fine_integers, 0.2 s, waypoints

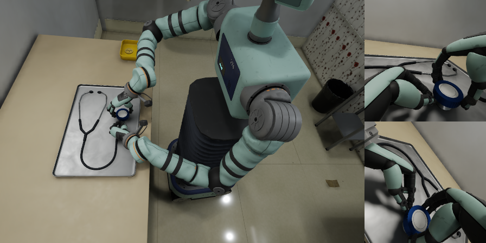R 468 -23 840, 0 0 -100, 99 12 0, 50, tips 10 5 104, 18 68 105, 3 67 105. L 473 12 821, -10 -83 -55, -99 11 0, 0, tips 13 -36 104, 14 -47 106, 5 -38 52. Base. Camera 396 479 1561, -20 -51 -83, -98 16 13
46790,-2339,83969,20781,23512,-9,4982,1041,536,10422,1799,6840,10508,307,6715,10490,47348,1216,82071,15120,-16937,8199,0,1261,-3598,10441,1379,-4748,10635,546,-3789,5245,0,0,0

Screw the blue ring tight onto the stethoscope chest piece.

46755,-2275,84314,20796,23517,-43,5883,1185,34,10372,1798,7543,10509,305,7417,10490,47378,1217,82064,15144,-16934,8202,0,1957,-7616,7567,2431,-402,7446,545,-3738,5308,-2,-6,2
